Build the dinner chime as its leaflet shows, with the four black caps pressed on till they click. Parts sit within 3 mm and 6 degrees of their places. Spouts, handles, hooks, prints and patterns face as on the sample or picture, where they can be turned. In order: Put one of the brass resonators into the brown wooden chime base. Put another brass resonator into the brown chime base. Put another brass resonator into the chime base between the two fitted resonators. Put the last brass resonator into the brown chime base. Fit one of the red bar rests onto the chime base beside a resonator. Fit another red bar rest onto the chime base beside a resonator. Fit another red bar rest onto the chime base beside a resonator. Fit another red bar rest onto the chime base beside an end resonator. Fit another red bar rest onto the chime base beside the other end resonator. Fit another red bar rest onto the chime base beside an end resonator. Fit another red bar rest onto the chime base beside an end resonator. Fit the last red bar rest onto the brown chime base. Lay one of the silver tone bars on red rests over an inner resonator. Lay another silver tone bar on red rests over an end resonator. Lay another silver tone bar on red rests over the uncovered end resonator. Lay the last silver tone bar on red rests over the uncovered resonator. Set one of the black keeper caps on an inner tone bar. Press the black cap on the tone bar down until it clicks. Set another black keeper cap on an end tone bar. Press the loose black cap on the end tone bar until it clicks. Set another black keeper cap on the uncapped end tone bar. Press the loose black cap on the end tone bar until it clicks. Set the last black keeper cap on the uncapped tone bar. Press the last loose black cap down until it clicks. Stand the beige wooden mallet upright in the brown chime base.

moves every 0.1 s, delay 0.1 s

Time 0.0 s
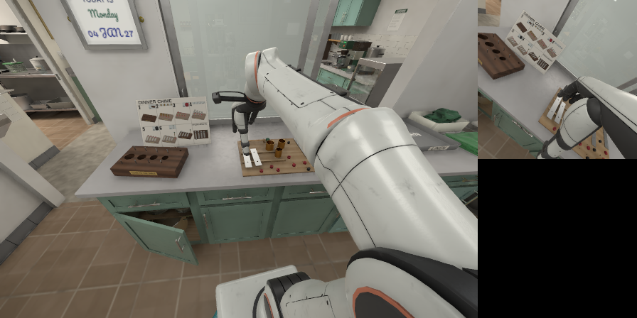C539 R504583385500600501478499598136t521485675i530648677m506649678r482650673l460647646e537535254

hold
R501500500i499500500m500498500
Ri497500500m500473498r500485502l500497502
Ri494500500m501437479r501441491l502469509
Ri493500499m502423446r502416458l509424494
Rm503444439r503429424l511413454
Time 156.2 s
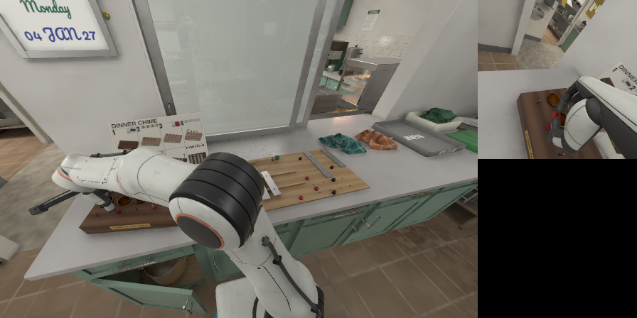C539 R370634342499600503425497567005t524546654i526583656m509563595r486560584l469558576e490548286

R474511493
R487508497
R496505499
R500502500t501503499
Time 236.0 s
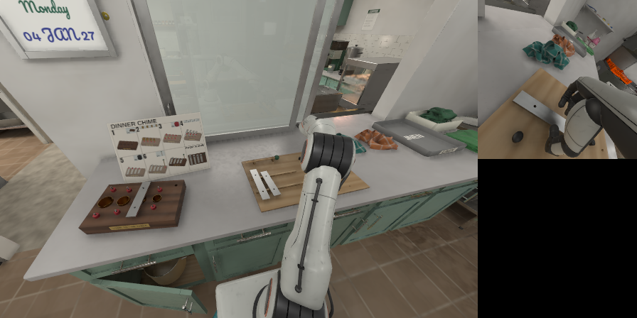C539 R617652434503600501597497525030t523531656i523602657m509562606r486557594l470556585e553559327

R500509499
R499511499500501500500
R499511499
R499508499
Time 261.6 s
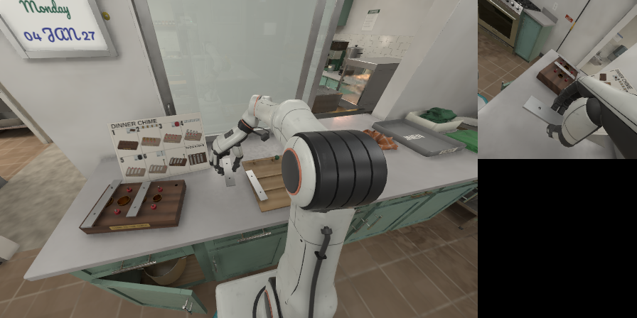C539 R483619378500600499402500480031t521538676i533590678m509590678r486561579l469559572e530537291

R449499487500502502500
R450500487501503502500
R450501487501503502500
R450501488
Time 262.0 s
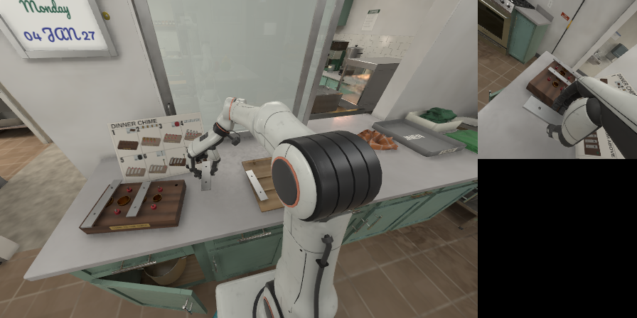C539 R460619373499600499401499484031t521538676i533590678m509590678r486561579l469559572e527537289

R449503488500502502500
R449504488500503502500t503539486i498480493
R451506487501503502500
R450508487501502502500
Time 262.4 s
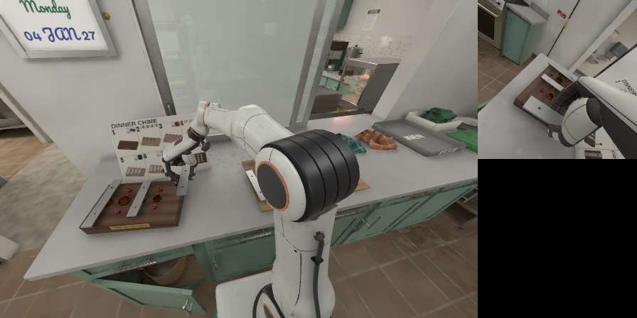C539 R437621367499600499401499487031t521538676i534590678m509590678r486561579l469559572e521538290

R452511488501502502500
R453513489501503502500
R457515489
R468516492
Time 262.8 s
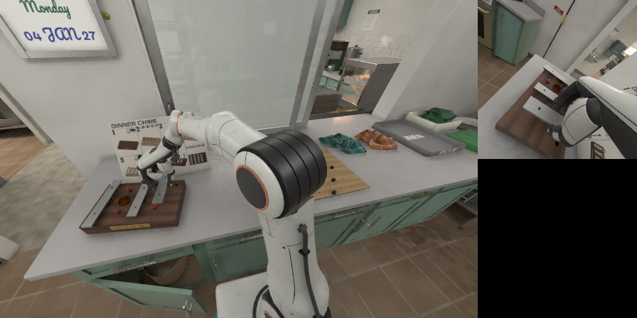C539 R417627362498600499401498490031t521538676i534590678m509590678r486561579l469559572e514540294

R480515495
R492510498
R499506500
hold
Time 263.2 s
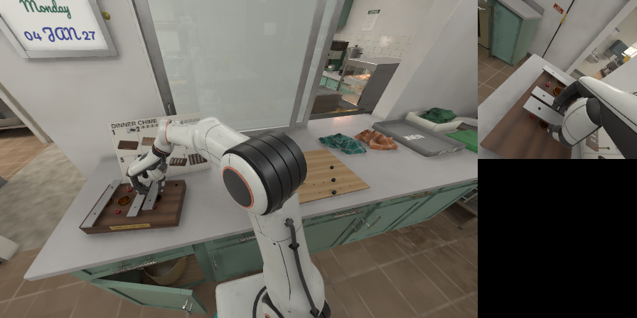C539 R411632361497600499401497490031t521538676i534590678m509590678r486561579l469559572e511542295

hold
R502499499500500501500
hold
hold
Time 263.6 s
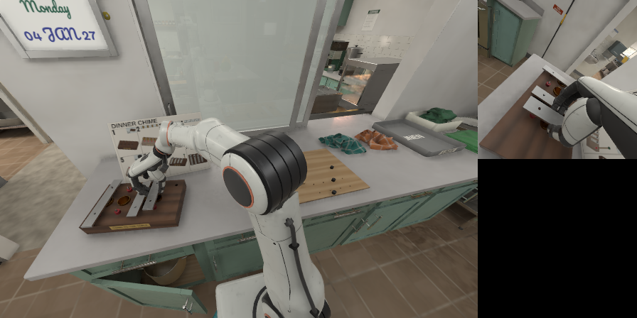C539 R411632361496600499401496490031t521538676i534590678m509590678r486561579l469559572e511541295

hold
hold
R502498500
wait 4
Rt505539487
hold
hold
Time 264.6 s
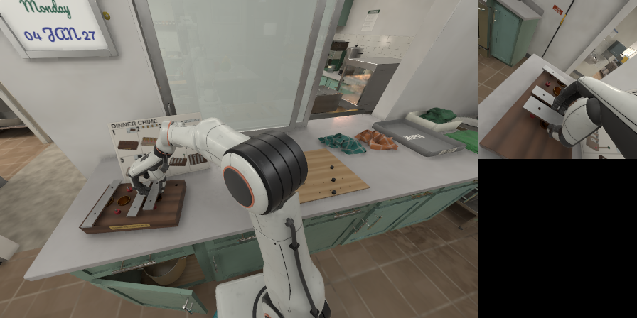C539 R411632361496600499401496490031t521538676i534590678m509590678r486561579l469559572e511541295

R501500499
R501502499500501499500
R500503499
R500503499
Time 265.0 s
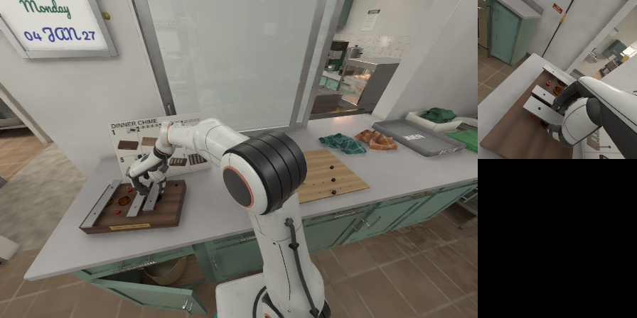C539 R411633361497600499400497491031t521538676i534590678m509590678r486561579l469559572e511542295

R501503499500500500500
R501503499
R500503499500501500500
R501503499
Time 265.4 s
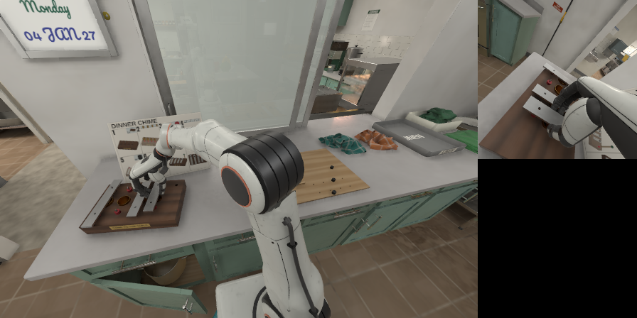C539 R411635361498600499400498492031t521538676i534590678m509590678r486561579l469559572e510542296

R501503499500500500500
R501503499
R501503499
R502503499
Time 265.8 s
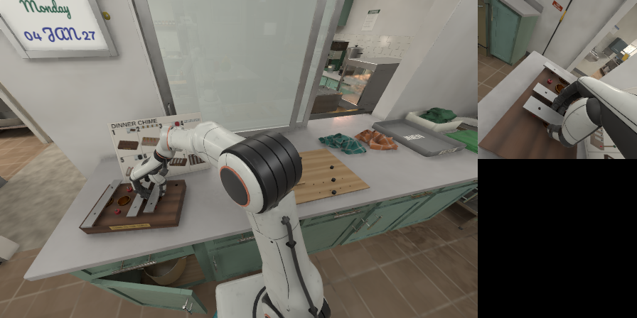C539 R411637361498600499400498492031t521537676i534590678m509590678r486561579l469559572e510542296

R501503500
R501503500
R501503499
R501503499
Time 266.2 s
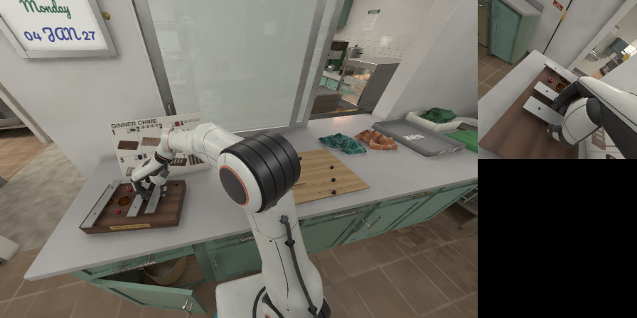C539 R411639361498600499400498491031t521537676i534590678m509590678r486561579l469559572e509543297

R501502499
hold
R501501499
hold
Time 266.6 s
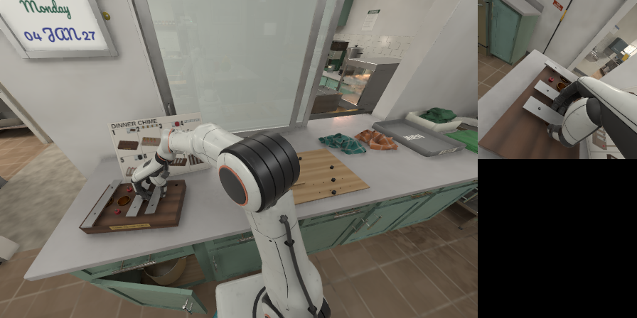C539 R411640361498600499400497491031t521537676i534590678m509590678r486561579l469559572e509543297

R501499499t506539486
hold
hold
hold
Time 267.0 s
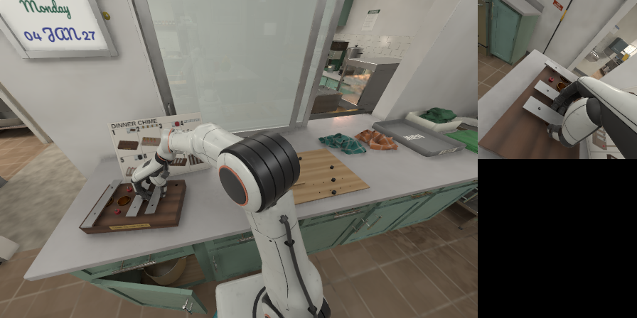C539 R411640361498600499400498491031t521537676i534590678m509590678r486561579l469559572e509543297

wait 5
Rt505535489i497482494m499483494
Rt502517496i498492497m499492497
R501498499t500499500i500501500m500500499
Rm500501500
Rt500499500i500502500m500502500
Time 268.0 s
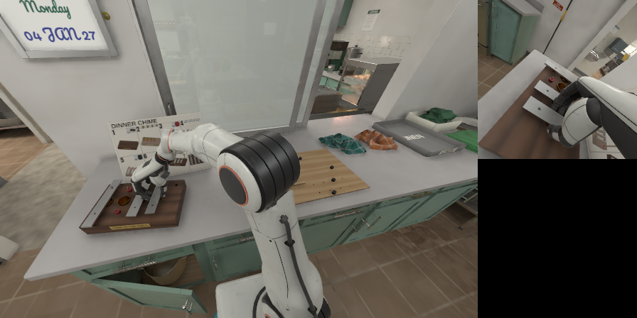C539 R411639361498600499400498491034t521535677i534591678m509591678r486561579l469559572e509543297

Rt500499499i500502500m500503500
Rt500497500i500504500m500504500
Rt501496500i500507500m500509500r500498506l501497504
Rt501498500m500509500r500498505l500498504
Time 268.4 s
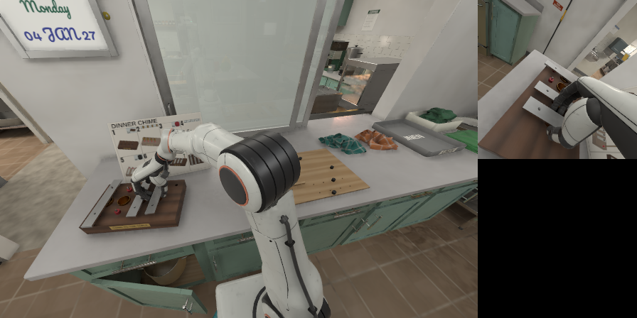C539 R411639361498600499400498492039t521533676i534594678m509593677r486561580l469559572e509542297

Rt500501500m500510501r500497509l501497508
Rr500499506l500499505
Rt500502500m500508502r499500505
R501499499m500508502r500500503l501500502
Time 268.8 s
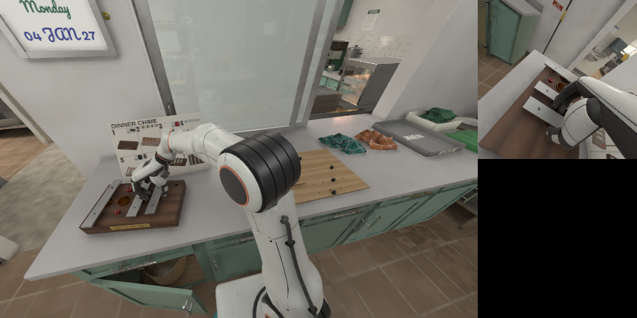C539 R411639361497600499400497492044t521533676i534599678m509597677r486558589l469556580e509542297

R500495499r500500503l501500502
R500490499m500507502l501500502
R506483501r500499502l500500503
R516477503m500498500r500499502
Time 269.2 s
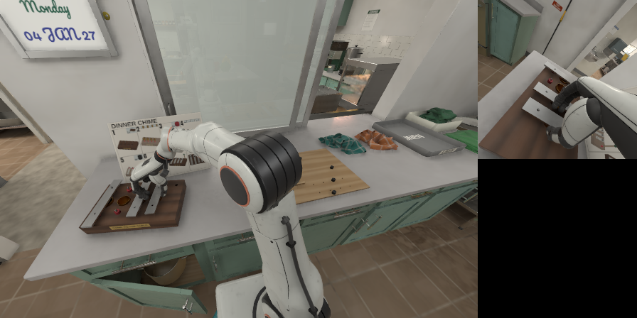C539 R411636361498600499400497492047t521533676i534599678m509605679r486558592l470556583e511542296

R529474507500498500500m500495499
R541476509m500495499
R547480511500497499500
R549483511500497499500m500498500
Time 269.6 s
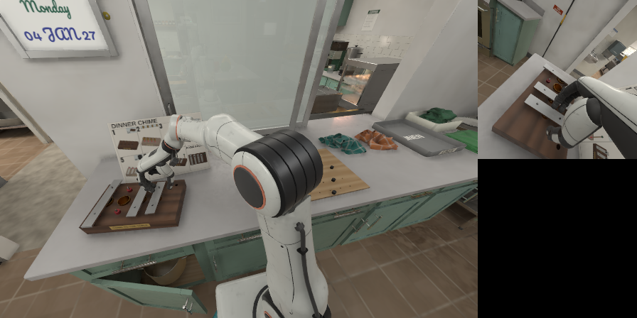C539 R425626364497600500401497489045t521533676i534599678m509601678r486557594l469556585e518539292

R549488512499497499500
R551491512499497499500
R552494512499497499500
R551495512500497498500
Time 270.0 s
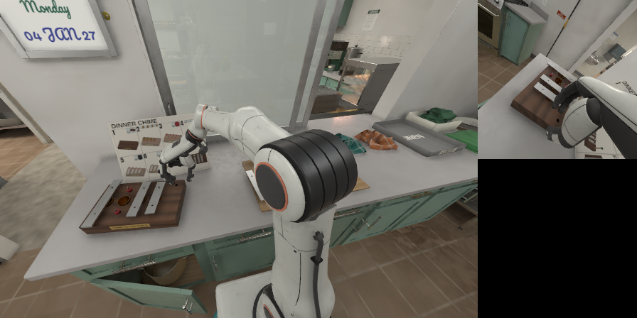C539 R446621370497600500401497485045t521533676i534599678m509599678r486557594l469556585e525537289

R552497512500497498500
R552499512
R553501512499498498500
R552502512499497498500
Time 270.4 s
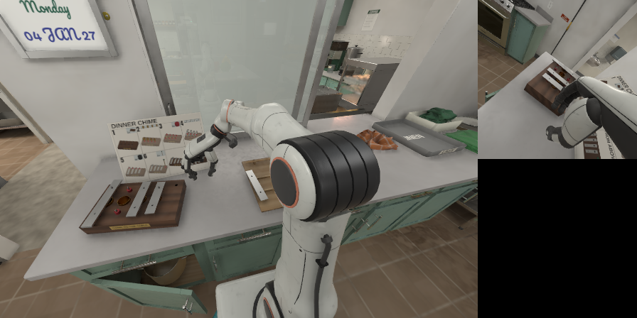C539 R468620375497600500402497482044t521533676i534599678m509599678r486557594l469556585e529537290

R551504512500497498500
R551507512500497498500
R552511512500497499500
R550515512499497499500
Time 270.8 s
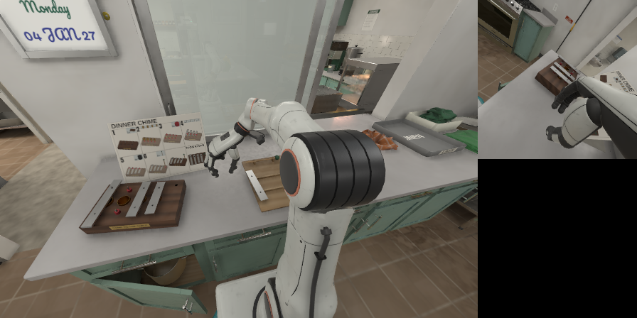C539 R490622381498600500403498477044t521533676i534599678m509599678r486557594l469556585e532538294

R549520511499497498500
R546524510500497498500
R542528509500497498500
R539530509500497498500
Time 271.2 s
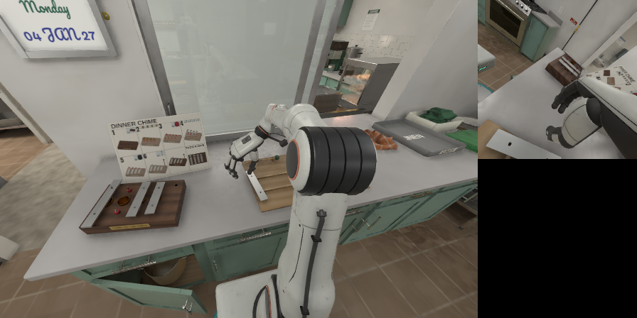C539 R510631386498600500404498473044t521533676i534599678m509599678r486557594l469556585e536541302

R532529507
R523525504
R513517502
R505510500
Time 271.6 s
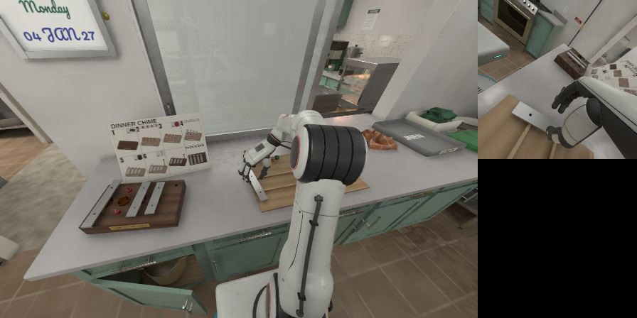C539 R523643389499600499404499471044t521533676i534599678m509599678r486557594l469556585e540544309

R501505499
hold
hold
hold
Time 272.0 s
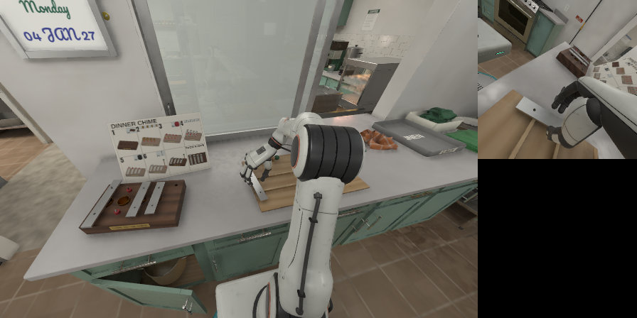C539 R523645389500600500404500471044t521533676i534599678m509599678r486557594l469556585e540544309

hold
hold
R499500499
hold
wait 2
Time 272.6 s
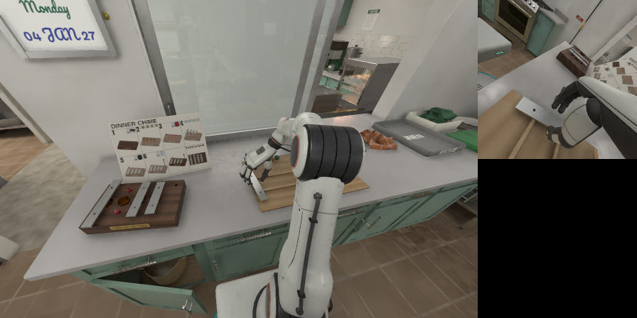C539 R523646389500600500404500471044t521533676i534599678m509599678r486557594l469556585e540544309

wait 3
R500502499
R500505499500499501500
R500510499500498501500
R500512500
R500511499500499500500
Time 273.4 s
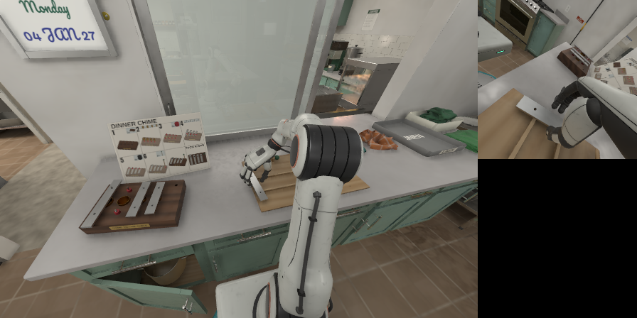C539 R523649389499600500405499469044t521533676i534599678m509599678r486557594l469556585e540546311

R500507499501499500500
hold
hold
R501499499
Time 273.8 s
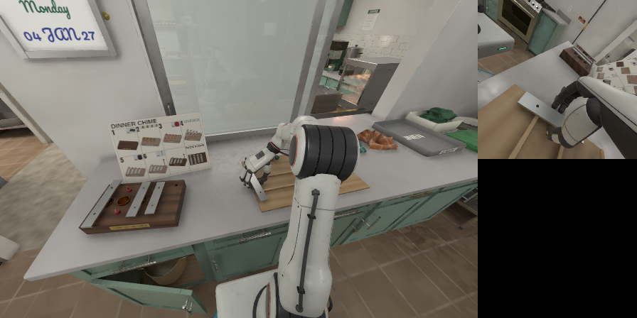C539 R523652389499600500405499468044t521533676i534599678m509599678r486557594l469556585e540546312

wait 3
Rt500504500i500495500m500495500
hold
Rt500504500i500495500m500495500
Rt500504500i500495500m500495500
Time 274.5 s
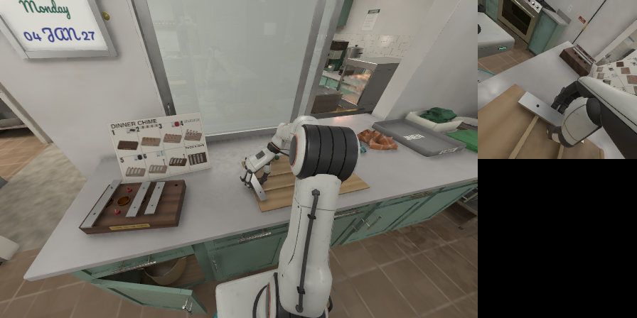C539 R523652389499600500405499468037t521537676i534595678m509595678r486557594l469556585e540546312

Rt500499500i500495500m500495500
Rt500506499i499497499m500497499r500500499
Rt502521494i498492497m500492496r500500496l501500497
Rt503537488i498486495m499486493l501501496
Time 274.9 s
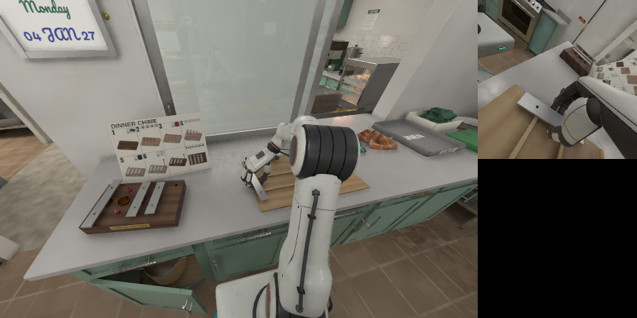C539 R523652389499600500405499468034t521536677i534592678m509592678r486557593l469556585e540546312

Rt504539487i498483495m499483493r500500496
Ri498481494m499482493r500500496l501501496
Ri497481494r500500496
Rr500501496l501501497
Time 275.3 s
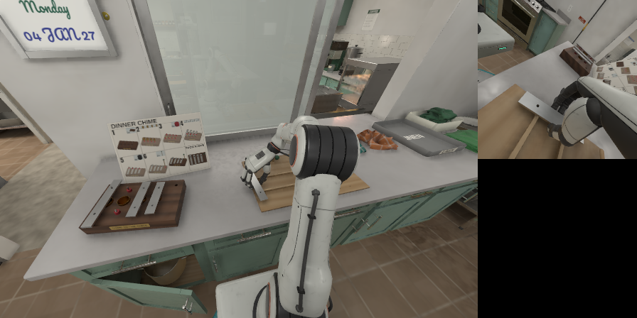C539 R523652389499600500405499468031t522539676i534592678m509592678r486557588l470557579e540546312

Rr500501496l500501497
R500498499
R500496499r499501496l500501497
R500493499
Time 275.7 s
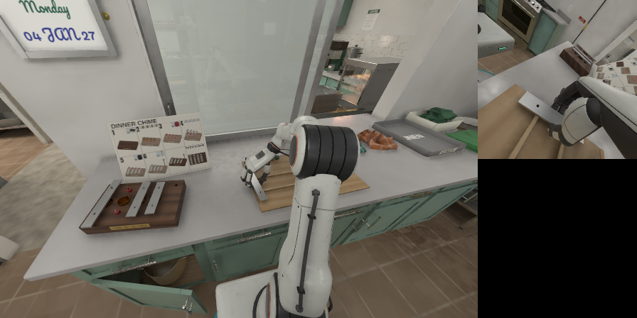C539 R523652389499600500405499468031t522539676i533592678m509592678r486558584l470558576e540546312

R500490499r499501497l500501497
R500488499
R499487499r500502498
R492483497
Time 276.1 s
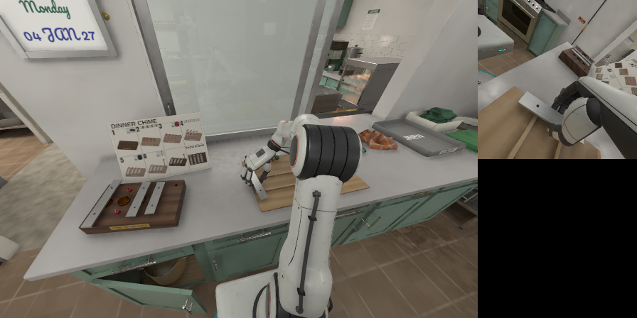C539 R523648389499600500405499468031t522539676i533592678m509592678r486559580l469559573e540545310

R480478494
R469474492
R462471491499501500500
R458469490499503500500
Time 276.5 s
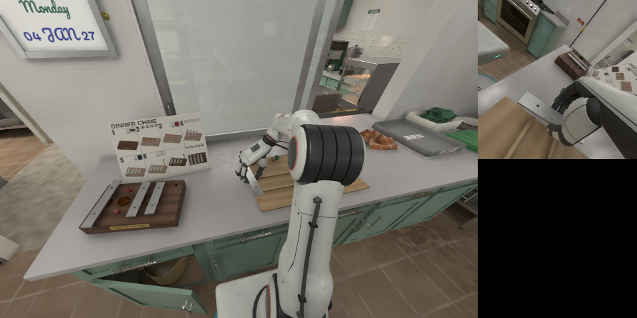C539 R513638387500600500405500469031t522539676i533592678m509592678r486560580l469559573e536542304

R456470490500503500500
R455473489500502501500
R453476489500502501500
R452480489500503501500
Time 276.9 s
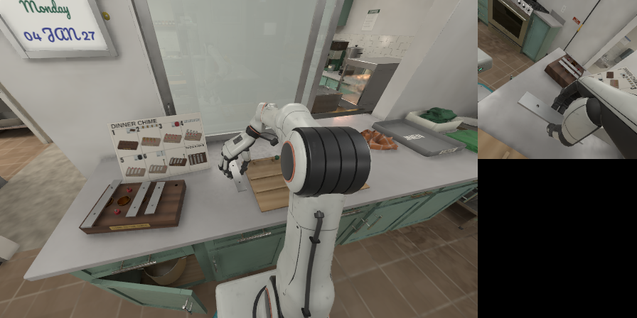C539 R493626383500600500404500472031t522539676i533592678m509592678r486560580l469559573e531539296

R451484488
R449489488500502501500
R449492488500503501500
R449495488501503501500
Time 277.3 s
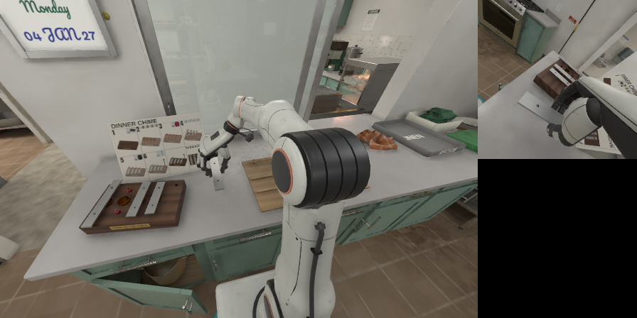C539 R471620378501600499403501476031t522539676i533592678m509592678r486560580l469559573e527538293

R449497488501503502500
R449498488
R449499488501502502500
R449500489501503501500
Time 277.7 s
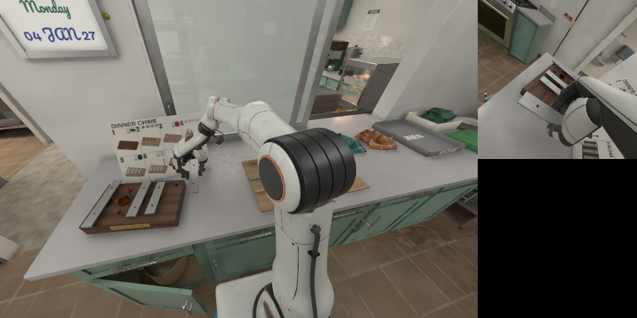C539 R448619372501600499402501479031t522539676i533592678m509592678r486560580l469559573e522539293

R448500488500503501500
R449501488500502501500t503538487r499501499
R450502489501502502500
R449504489501503502500
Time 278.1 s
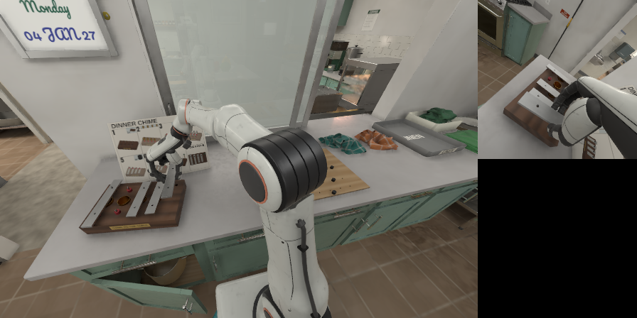C539 R424619367501600499401501483031t521539676i533592678m509592678r486560579l469559572e513541296

R450505489501503502500
R450507489501503502500
R449508489
R451511489501502501500
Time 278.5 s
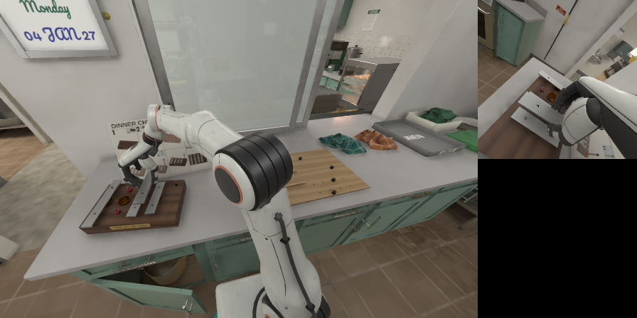C539 R401622362501600499401501487031t521540676i533592678m509592678r485561579l469559572e503546300

R452513490501502501500
R457515490501502502500
R467515493
R480513496
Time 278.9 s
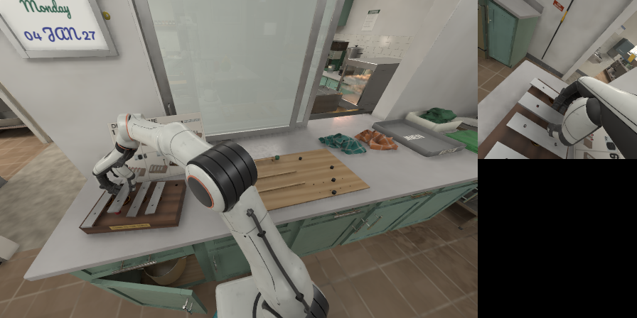C539 R381628357501600499401501490031t521540676i533592678m509592678r485561579l469559572e492553302

R492510499
R499506500
hold
hold
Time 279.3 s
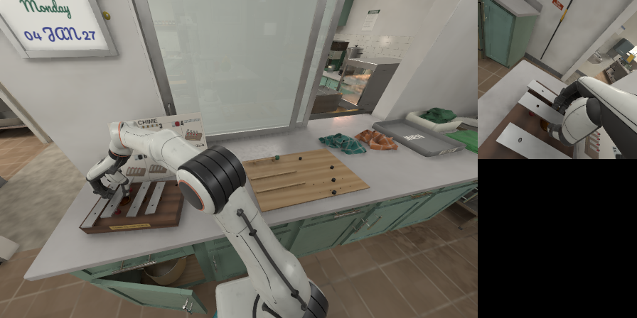C539 R377632356500600499401500490031t521540676i533592678m509592678r485561579l469559572e490554303

hold
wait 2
R502498500
R503498500
hold
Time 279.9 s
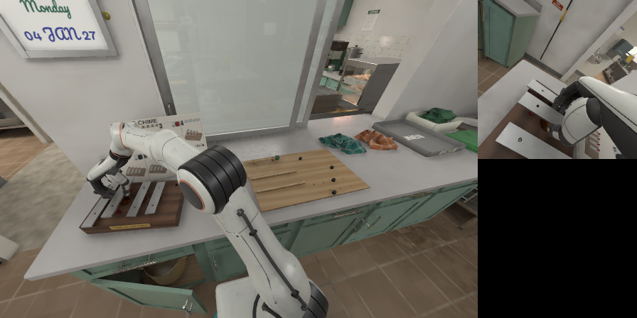C539 R377632357500600500401500490031t521540676i533592678m509592678r485561579l469559572e491554303

hold
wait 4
R501499499
R501501499
R500502499
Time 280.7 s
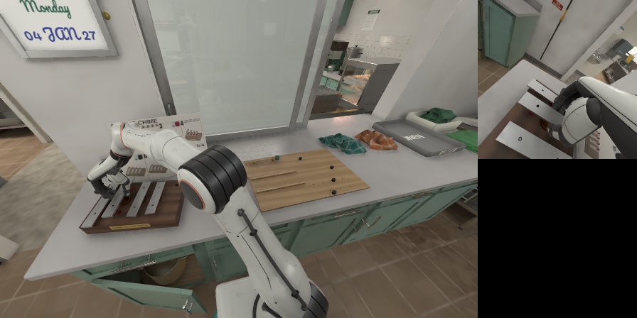C539 R377633357500600500401500490031t521540676i533592678m509592678r485561579l469559572e491554303

R500502499
R501502499
R501502499
R501503499
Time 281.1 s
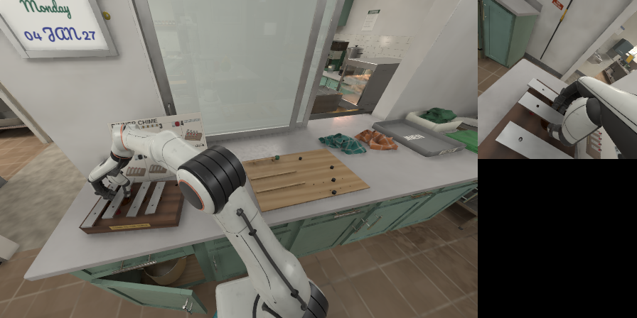C539 R377634357500600500401500490031t521540676i533592678m509592678r485561579l469559572e490554303

R501503499
R501503499
R501503500
R501503499
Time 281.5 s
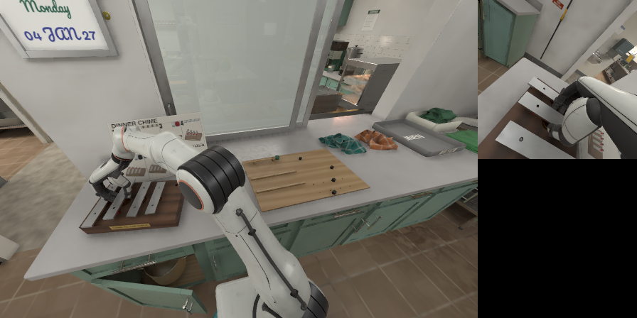C539 R377636357500600500401500490031t521540676i533592678m509592678r485561579l469559572e490555303

R502503499
R501502499
R501502500i498482494r500501500
R501503499
